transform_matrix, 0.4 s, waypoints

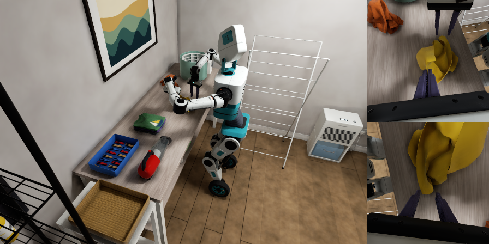R 359 -116 53, -1 0 -100, 97 -23 -1, 47. L 456 88 128, -1 -50 -87, -100 0 1, 2. Base. Camera -154 1512 1111, 28 -73 -62, -93 -36 0
right matrix: 0.234 0.972 -0.006 0.359 0.972 -0.234 0.002 -0.116 0.000 -0.007 -1.000 0.053; gripper: 0.047
left matrix: 0.002 -1.000 -0.007 0.456 -0.867 0.002 -0.499 0.088 0.499 0.007 -0.867 0.128; gripper: 0.002
base: 0.000 0.000 0.000

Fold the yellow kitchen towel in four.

right matrix: -0.010 1.000 -0.003 0.364 1.000 0.010 0.003 -0.116 0.003 -0.003 -1.000 0.047; gripper: 0.043
left matrix: 0.002 -1.000 -0.010 0.455 -0.870 0.003 -0.493 0.089 0.493 0.010 -0.870 0.129
